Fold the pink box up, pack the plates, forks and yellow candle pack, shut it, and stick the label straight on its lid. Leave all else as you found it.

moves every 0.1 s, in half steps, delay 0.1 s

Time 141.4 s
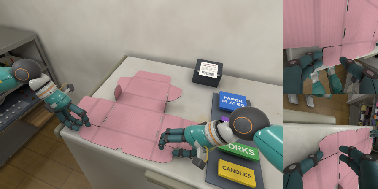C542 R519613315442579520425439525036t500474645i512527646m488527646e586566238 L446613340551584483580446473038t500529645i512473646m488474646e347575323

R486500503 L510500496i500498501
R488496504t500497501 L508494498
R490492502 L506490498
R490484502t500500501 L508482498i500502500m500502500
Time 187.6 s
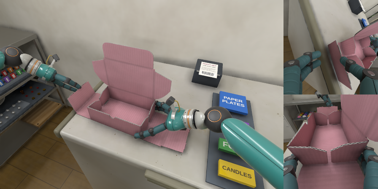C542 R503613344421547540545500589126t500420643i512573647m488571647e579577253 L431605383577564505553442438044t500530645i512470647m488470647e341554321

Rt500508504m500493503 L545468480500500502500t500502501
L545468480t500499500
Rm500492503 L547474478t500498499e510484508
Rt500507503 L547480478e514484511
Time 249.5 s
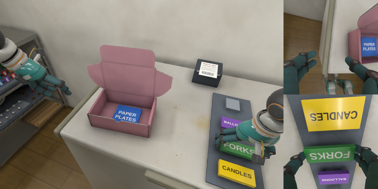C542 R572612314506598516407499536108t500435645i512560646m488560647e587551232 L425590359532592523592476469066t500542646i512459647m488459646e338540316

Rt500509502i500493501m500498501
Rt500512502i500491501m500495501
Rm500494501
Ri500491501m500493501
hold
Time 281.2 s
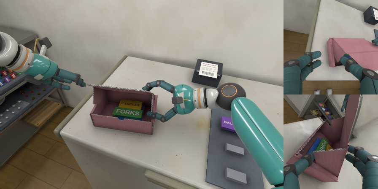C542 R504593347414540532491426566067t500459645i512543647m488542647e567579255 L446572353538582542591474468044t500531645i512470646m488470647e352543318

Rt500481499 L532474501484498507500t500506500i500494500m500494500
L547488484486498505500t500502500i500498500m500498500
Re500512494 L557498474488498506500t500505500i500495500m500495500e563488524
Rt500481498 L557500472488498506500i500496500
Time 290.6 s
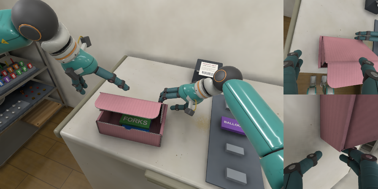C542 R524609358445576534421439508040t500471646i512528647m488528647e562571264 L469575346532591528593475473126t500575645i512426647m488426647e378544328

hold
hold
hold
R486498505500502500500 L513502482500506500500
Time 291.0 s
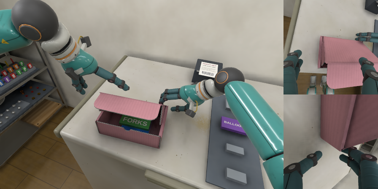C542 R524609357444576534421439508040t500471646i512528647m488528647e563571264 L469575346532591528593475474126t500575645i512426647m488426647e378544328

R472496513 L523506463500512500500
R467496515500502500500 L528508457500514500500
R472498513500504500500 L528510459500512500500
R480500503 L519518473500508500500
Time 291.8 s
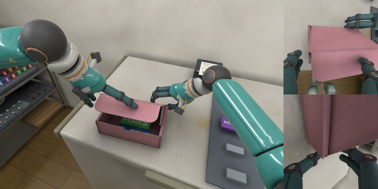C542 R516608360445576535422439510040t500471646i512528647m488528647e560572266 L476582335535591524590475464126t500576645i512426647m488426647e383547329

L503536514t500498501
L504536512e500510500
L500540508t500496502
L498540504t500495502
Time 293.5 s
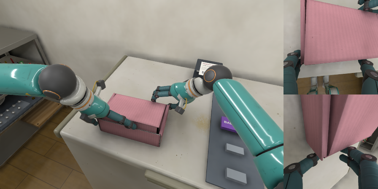C542 R517608360445576536422439511039t500471646i512527646m488528647e560571266 L475602333536590523589475462126t500573646i512426647m488426647e380557329

R502500500 L494458504492500504500t500499500
R520494511500502500500 L499454518492502504500t500504499
R537490517500504500500i500500501 L503460528492504504500t500505498
R554484514500504500500i500498501 L509482538t500505498
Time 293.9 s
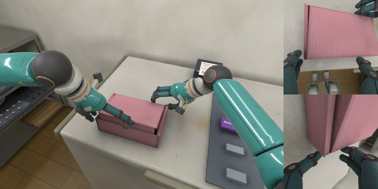C542 R519607361446576536422439511040t500471646i512530646m488528647e560570267 L474593334533592519589475463126t500572647i512426647m488426647e381552329

R566478504500504500500i500498500 L512502544
R576468489 L511518532
R583466479502500498500t500503500i500496500m500497500 L505526516500500500500
R573468481504496492500t500507499i500495499m500495499 L502530502
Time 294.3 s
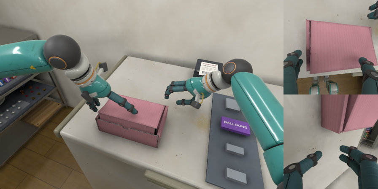C542 R531603361446576537422439513040t500471646i512528647m488528647e561568266 L476594341533593517589475462126t500575646i512426647m488426647e383553329

R554476490507492486500t500502500i500497500m500497500 L500532498
R534482501511488478500t500508498i500494499m500493499 L498530496
R520488509515486473500t500499500i500500501m500501500e506478498 L498530496
R514490513517484471500i500501500m500501500 L498528498
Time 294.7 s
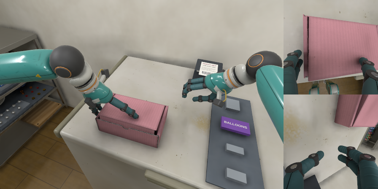C542 R544597359452579538416446505030t500476645i512524646m488523646e564563263 L476600341533593517589475462126t500576645i512426647m488426647e382556329

R513492515515484471500t500496501 L498526498t500498501
R511492514515484471500i500501500 L500518498
R511494514517484471500 L500506500
R514492513517484471500 L502480502
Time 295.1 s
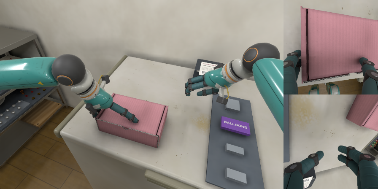C542 R547595362465583543407466489032t500475645i512524646m488524646e565560264 L476604341533593517589475463126t500576645i512426647m488426647e381559329

R514492513515486471500 L502458508t500498501
R512492512515486471500 L497450518500500500500e504466502
R512492512517484471500 L487454528498500500500t500501500
R512494512517484471500 L472468543494500502500t500501500
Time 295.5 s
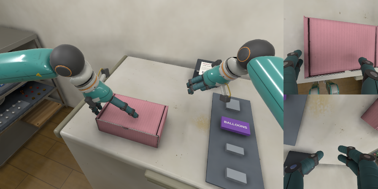C542 R550594365478584549404489475033t500475645i512525647m488524646e566559263 L476597343533593517589475463126t500574646i512426647m488426647e382555329

R512492512517484471500 L460478557494500504500
R512494512515484471500 L450486566492500506500
R514494513515484471500t500503500i500496500m500497500 L447490570492500504500
R514492513517484471500t500507498i500494499m500495499e508492490 L447490572492500504500
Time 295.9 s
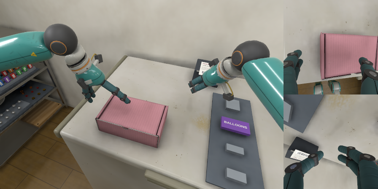C542 R553592368490581557408514464033t500475645i512525647m488524646e567558261 L468592354531594513590476464126t500575646i512426647m488426647e378552329

R514494513517484471500t500503500i500497500m500498500 L452492566494500504500
R514492513515484471500t500508498i500494499m500494499 L468494541
R512496512515484471500t500498501i500501501m500501501 L487498514
R514492513517484471500 L500500502500500500500
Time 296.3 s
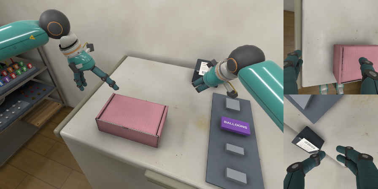C542 R556591370499575566419538456023t500480645i512520646m488520646e568557259 L458590367529595508591476465126t500575646i512426647m488426647e376551328

R514494513517484471500t500496501i500502500 L502500500
R514494513515484471500i500501500m500501500
R514494513515486471500
R514494513517486471500
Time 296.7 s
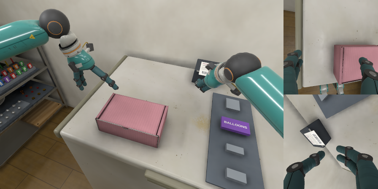C542 R559589373506566575435560453026t500478645i512521647m488521647e570558257 L458590367529595508590476465126t500575646i512426647m488426647e376551328

R514494513517484471500
R516494513515484471500
R516492513515484473500
R514494513517484471500
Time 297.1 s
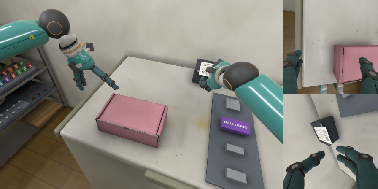C542 R562587376510555583456577454026t500478645i512521647m488521647e571559255 L458590367529595508591476465126t500575646i512426647m488426647e376551328

R514494513517484471500
R514494513517484471500
R516494513515486473500
R510498508509490482500
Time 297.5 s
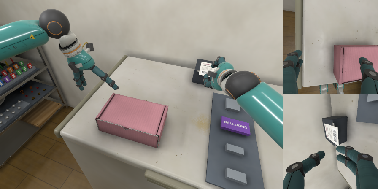C542 R565585379510542590479590460026t500478645i512521647m488521647e572561253 L458590367529595508591476465126t500575646i512426647m488426647e376551328

hold
hold
hold
R502524506508502496500
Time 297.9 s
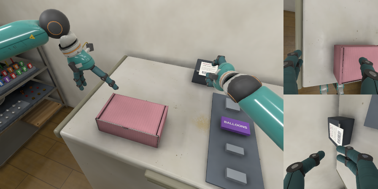C542 R566585380509538592488592463026t500478645i512521647m488521647e573561253 L458590367529595508591476465126t500575646i512426647m488426647e376551328

R502550512518502493500
R501564516520500493500
R503558516520500493500t500504500i500496500m500496500
R503548516518502495500t500502499i500498499m500498499
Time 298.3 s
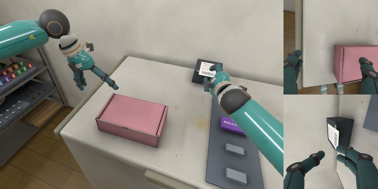C542 R566593382511528595492596472026t500478645i512521647m488521647e570572253 L458591367529595508591476465126t500575646i512426647m488426647e376551328

R505536516512502496500t500502499i500497499
R509520520508500496500t500501500i500499500m500499500
R509510524504500498500t500502500i500498500m500499500
R509504526
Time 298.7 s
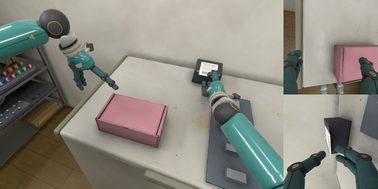C542 R568601387512518598495598482021t500480645i512518646m488519646e564584256 L458590367529595508591476465126t500575646i512426647m488426647e376551328

R509502526t500501501m500498501
R509500526t500501500m500499500
R509500524t500501501
R507500514t500502500i500498500m500499500
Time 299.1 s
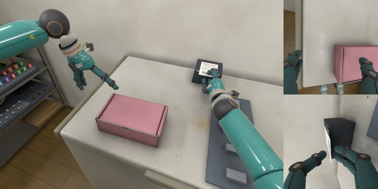C542 R569602392512518598495598482018t500482645i512517646m488517646e561582261 L458590367529595508591476465126t500575646i512426647m488426647e376551328

Rt500499500i500501500m500501500
R500500500t500499500i500500501m500500501
Rt500504500i500497500m500497500
Ri500496500m500495500
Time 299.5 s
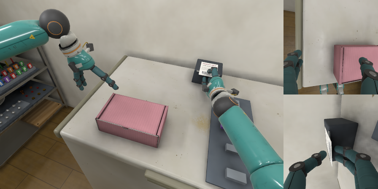C542 R570601394512518598495598482018t500482645i512517647m488517647e559581263 L458590367529595508591476465126t500575646i512426647m488426647e376551328

Rt500505500i500495500m500495500
Rt500505500i500496500m500495500
Rt500505500i500495500m500495500
Rt500505500i500495500m500495500
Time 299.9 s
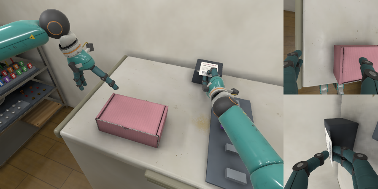C542 R570601394512518598495598482004t500489645i512511646m488511647e559581263 L458590367529595508591476465126t500575646i512426647m488426647e376551328

Rt500505500i500495500m500495500
Rt500504500i500495500m500495500
Rt500502499i500499499m500498499
hold
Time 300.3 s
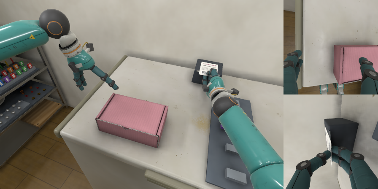C542 R570601394512518598495598482000t500492646i512507647m488507647e559581263 L458590367529595508591476465126t500575646i512426647m488426647e376551328

hold
Rt500504498i500498499m500498499
hold
hold
R496478492
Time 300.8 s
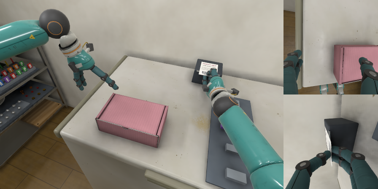C542 R570601394512518598495598482000t500493645i512507646m488508647e559581263 L458590367529595508591476465126t500575646i512426647m488426647e376551328

R493458480
R487448468t500502500i500496499m500496499
R484450455
R476452447
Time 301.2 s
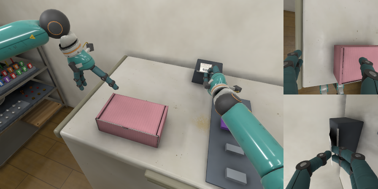C542 R569594390512518598495598482000t500494645i512508647m488508647e564578259 L458590367529595508590476465126t500575646i512426647m488426647e376551328

R468456439498500500500e538488449
R452464436496500502500
R434474438494498502500
R418486441490498504500
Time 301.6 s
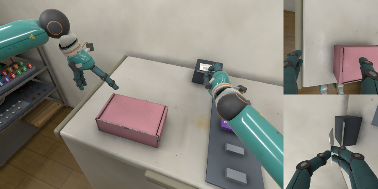C542 R562585378513520597495598481000t500493646i512507647m488507647e572575249 L458590367529595508590476465126t500575646i512426647m488426647e376550328

R412492445488498506500
R408496447488498504500
R406496447488498504500
R404498444488498506500
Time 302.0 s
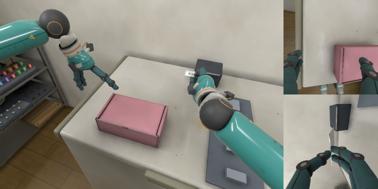C542 R543583365511528595492596473000t500493646i512507647m488507647e575573245 L458591367529595508591476465126t500575646i512426647m488426647e376550328

R406498445488498506500
R408496445488498506500
R408496447488498504500
R406496447488498504500
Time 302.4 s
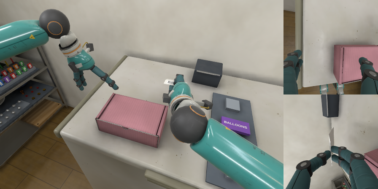C542 R520582351508537592489592464000t500493646i512507647m488507647e571573251 L458590367529595508591476465126t500575646i512426647m488426647e376550328

R406496445488498506500
R406496445488498506500
R408498447486498503500
R422504455486500503500
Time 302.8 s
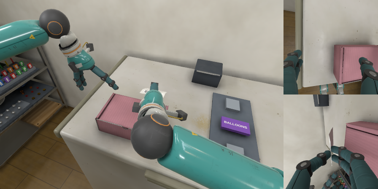C542 R503582341506545589486589456000t500493646i512507647m488507647e565574259 L458590367529595508591476465126t500575646i512426647m488426647e376550328

R435512464486500505500
R457522478486498505500
R478528491486498505500
R492520498
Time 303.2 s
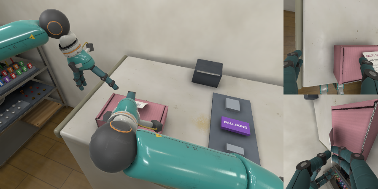C542 R488584333503554584484584448000t500493646i512507647m488507647e556575269 L458590367529595508591476465126t500575646i512426647m488426647e376550328

hold
hold
R500500500
R500502500498502500500
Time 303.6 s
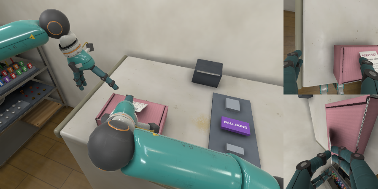C542 R487587333502557582483581444000t500493646i512507647m488507647e555576269 L458590367529595508591476465126t500575646i512426647m488426647e376550328

R500510502490504504500
R498516504482504507500e488510508
R500520506480504507500
R500522504480504507500
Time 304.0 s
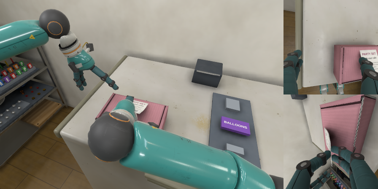C542 R487589333502564577479575438000t500493646i512507647m488507647e554577270 L458591367529595508591476465126t500575646i512426647m488426647e376551328

R500520504478502509500
R502518504478500509500
R502512504
R500506502496500502500
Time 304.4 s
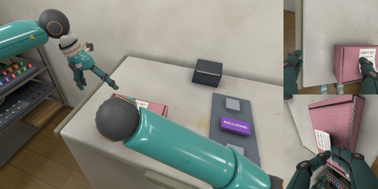C542 R487594334499575566474564428000t500493646i512507647m488507647e552578271 L458590367529595508591476465126t500575646i512426647m488426647e376551328

R500500500
hold
L504502500
L526508497
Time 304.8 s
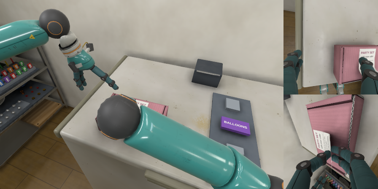C542 R487594334499575566473563427000t500493646i512507647m488507647e552578271 L458590367529595508591476465126t500575646i512426647m488426647e376551328

R502500502 L550516492
L562522490500502500500
L562522490
L562522490500502500500
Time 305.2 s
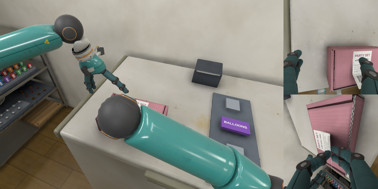C542 R488594334499575566473563427000t500493646i512507647m488507647e552578271 L470595365529595508590476464126t500575646i512426647m488426647e386553330

R502500500 L558522492
L536522495
L514520499
L500522500
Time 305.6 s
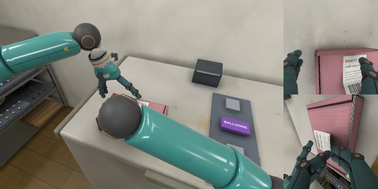C542 R488594334499575566473563427000t500493646i512507647m488507647e552578271 L479599364528596508590476464126t500575646i512426647m488426647e393554330

L498524500
L498524500
L500522500
L500524500t500499500
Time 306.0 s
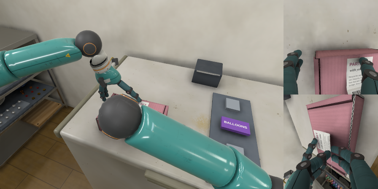C542 R488594334499575566473563427000t500493646i512507647m488507647e552578271 L478603364529595508590476464126t500576645i512426647m488426647e393557330

Rt500502499i500498499 L500528500
R500502502t500501500i500499500m500499500 L500526498t500496501
Rt500499500i500501500m500501500 Lt500494502
R502502502500498500500t500498500i500502500m500502500 Lt500492503
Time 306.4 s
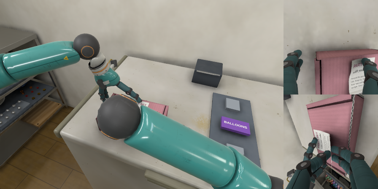C542 R488594334499575566474563427000t500493646i512508647m488508648e552578271 L478605364532594508589473464126t500580643i512426647m488426647e391558330

Rt500496500i500504500m500504500 Lt500491504
Rt500495500i500505500m500505500 Lt500491504
Rt500493500i500506500m500508500 Lt500490505
Ri500504500m500507499 Lt500489505
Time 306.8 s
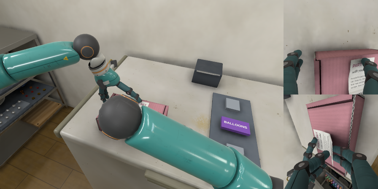C542 R488594334499575566474563427009t500487646i512513647m488513647e553578270 L478605364533594507589472464126t500579643i512426647m488426647e391559330

Lt500488505
Lt500488505
Lt500488505
Ri500500499m500500499 Lt500487505
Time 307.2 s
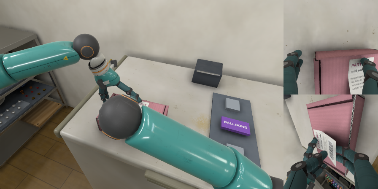C542 R488594334499575566474564427015t500484646i512515647m488517647e553578270 L479605364533594507589472464126t500578644i512426647m488426647e391559330

Rm500499499 Lt500487505
Lt500486505
Rm500499500
Rm500498500
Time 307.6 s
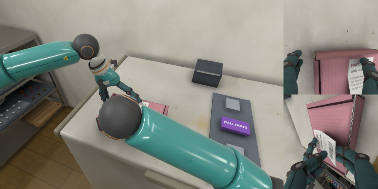C542 R488594334499575566474564427015t500484646i512515646m488517646e553578270 L479604364533594507589472464126t500577644i512426647m488426647e391559330

Lt500486506
R500500500t500497500i500503501m500502501 Lt500485506
R496500492
R493500482i500503500 Lt500485505
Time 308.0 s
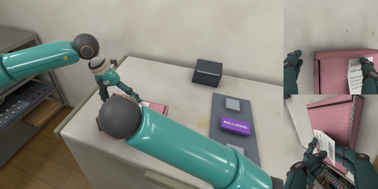C542 R488594334499575566474564427017t500483646i512516647m488516647e553578270 L479604364533594507589471464126t500576645i512426647m488426647e391559330

R491498474m500503500 L498522500t500485505
R487496470
R493498476m500501500 Lt500485505
R499500478496502500500t500496499i500503500m500503499
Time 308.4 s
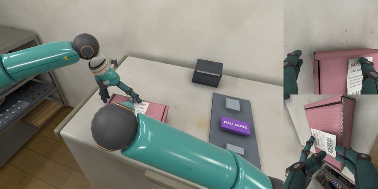C542 R486593328499575566474564427020t500481646i512518646m488519647e552578270 L479604364533594507589471463126t500576645i512426647m488426647e391559330

R517496479490504498500t500488499i500512500m500511499e512478498
R535492477482506497500t500483500i500517500m500517500e526454495
R549492480476508497500e534436489
R553494484474510497500e537430485 Lt500485505
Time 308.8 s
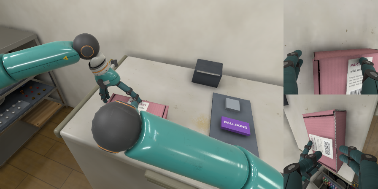C542 R490592323502581559472557423045t500468645i512530647m488530647e555574270 L479604364533594507588471463126t500576645i512426647m488426647e391559330

R544498492476510497500e528438487
R536504497476508497500e518450491 Lt500484504
R528510507478508497500e510462496
R522516513480508499500e498478504
